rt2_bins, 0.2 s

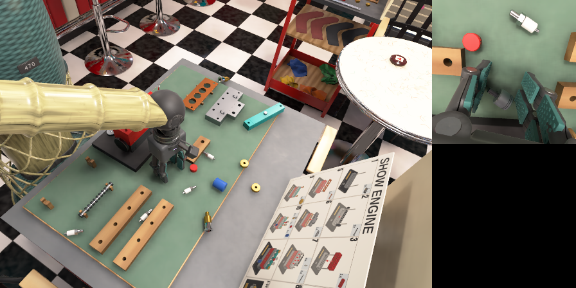R 678 34 34, 0 0 -100, -15 -99 0, 48. Base. Camera 970 -283 724, -27 54 -80, 82 56 10

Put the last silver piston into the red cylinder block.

0 127 128 138 128 128 129 145 128 128 128
